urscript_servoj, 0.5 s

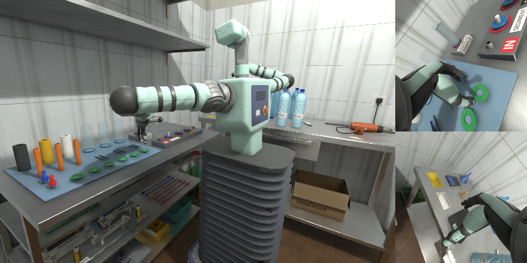R joints 110 139 -80 135 -140 119 -146, 269 -505 314, 0 0 -100, 50 -87 1, 81, tips 13 -10 103, 18 89 104, 3 90 105. L joints 55 82 -62 124 67 -56 64, 459 248 75, 0 -1 -100, -93 36 -1, 50, tips 13 -8 104, 20 -71 105, 5 -70 105. Torso joints 252. Base. Camera -337 857 393, 56 -78 -26, -81 -59 3
servoj([1.9231, 2.4250, -1.3988, 2.3582, -2.4465, 2.0793, -2.5442]) # right
rq_move(0) # right
set_thumb([0.013, -0.010, 0.103]) # right
set_index([0.018, 0.089, 0.104]) # right
set_middle([0.003, 0.090, 0.105]) # right
servoj([0.9545, 1.4310, -1.0743, 2.1722, 1.1751, -0.9769, 1.1094]) # left
rq_move(96) # left
set_thumb([0.013, -0.008, 0.104]) # left
set_index([0.020, -0.071, 0.105]) # left
set_middle([0.005, -0.070, 0.105]) # left
set_torso([0.252])
set_base([0.000, 0.000, 0.0000])

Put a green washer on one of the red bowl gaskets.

servoj([1.9222, 2.4227, -1.3993, 2.3576, -2.4477, 2.0794, -2.5429]) # right
servoj([0.7786, 1.6806, -1.0675, 2.0941, 1.1502, -0.6740, 0.9761]) # left
set_index([0.020, -0.070, 0.105]) # left
set_middle([0.005, -0.071, 0.105]) # left
